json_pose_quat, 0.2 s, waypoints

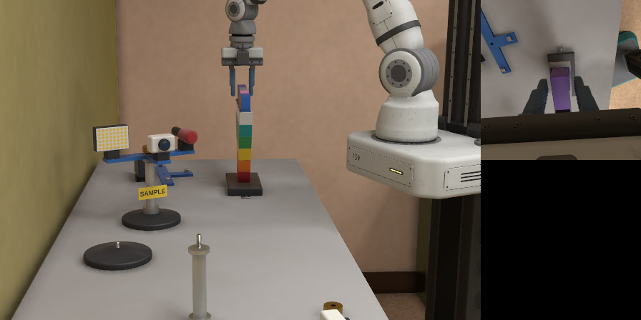R 288 -431 250, 0 0 -100, -92 38 0, 38. Base. Camera 1187 1431 533, -42 -88 -22, -90 43 0
{"arm": {"position": [0.288, -0.431, 0.250], "rotation": [0.001, 0.556, -0.831, 0.000], "gripper": 0.038}, "base": [0.000, 0.000, 0.000]}

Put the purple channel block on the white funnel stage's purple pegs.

{"arm": {"position": [0.288, -0.430, 0.264]}}
